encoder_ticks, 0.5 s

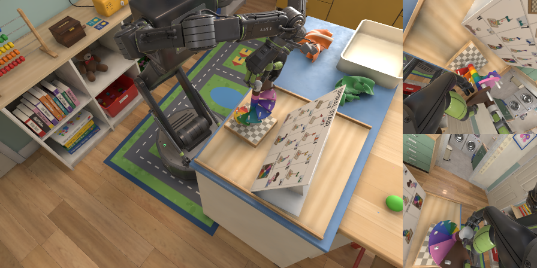R joints 116 -12 -110 67 120 -115 174, 419 36 1038, 0 1 -100, -21 -98 -1, 24, tips 14 27 124, 24 66 125, 6 65 125, -10 43 56, -22 42 51. L joints 103 66 -118 119 136 -37 113, 396 102 986, 4 -100 0, 0 0 100, 29, tips 15 -25 125, 24 -69 126, 6 -69 125, -10 -40 66, -21 -39 60. Torso joints 394. Base. Camera 786 -518 1713, -43 33 -84, 67 74 -6
3366,1907,799,2815,3410,742,4024,24,14,27,124,24,66,125,6,65,125,-10,43,56,-22,42,51,3216,2800,705,3400,3601,1623,3335,29,15,-25,125,24,-69,126,6,-69,125,-10,-40,66,-21,-39,60,394,0,0,2048

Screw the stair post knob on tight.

3350,1942,874,2944,3237,753,3856,39,14,20,124,24,74,125,6,75,126,-10,42,59,-21,40,54,3216,2800,705,3401,3600,1624,3335,7,15,-36,125,24,-55,126,6,-59,126,-10,-40,67,-20,-39,60,394,0,0,2048
